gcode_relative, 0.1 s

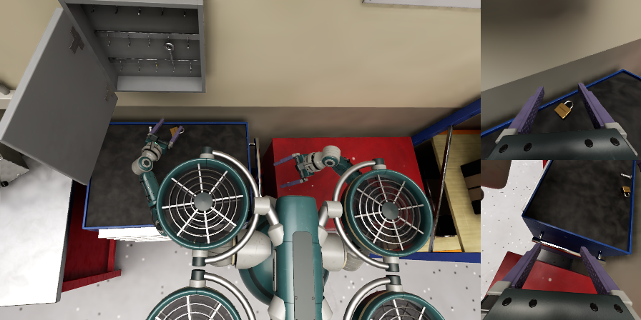R 305 -29 1099, -10 56 -82, 95 30 9, 80. L 492 419 1079, 88 -29 -36, -32 -95 -2, 69. Camera 13 226 2138, 31 -9 -95, 3 -99 10

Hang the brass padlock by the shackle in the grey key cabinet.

T2 G91 G1 X-0.3 Y1.1 Z-14.6 A1.0 B2.7 C-0.2 S69.1
